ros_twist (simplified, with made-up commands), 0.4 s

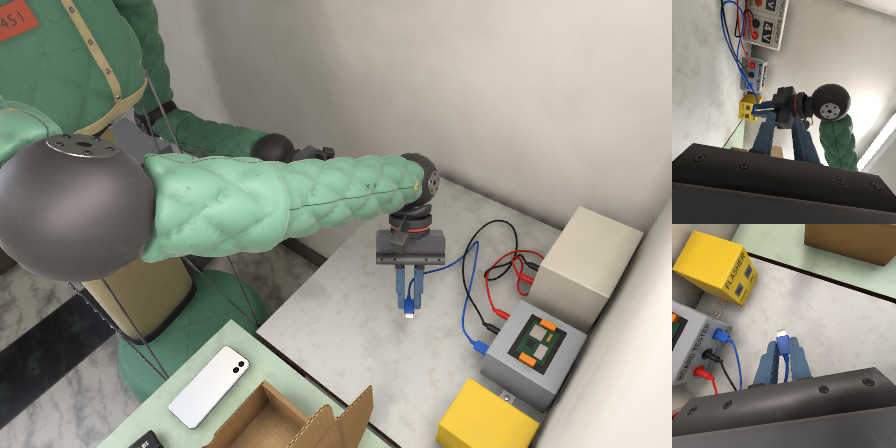R 778 44 104, 25 -48 -84, -89 -46 0, 16. L 599 158 172, 99 -17 0, 0 0 100, 24. Base. Camera 953 -366 810, -40 53 -75, 85 52 -9

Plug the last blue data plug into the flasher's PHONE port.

right_twist: {linear: {x: 0.086, y: -0.120, z: -0.040}, angular: {x: 0.00, y: -0.01, z: 1.43}}
right_gripper: {position: 0.000}
left_twist: {linear: {x: -0.001, y: 0.000, z: 0.000}, angular: {x: 0.00, y: 0.00, z: 0.00}}
left_gripper: {position: 0.024}
cmd_vel: {linear: {x: 0.000, y: 0.000}, angular: {z: 0.000}}
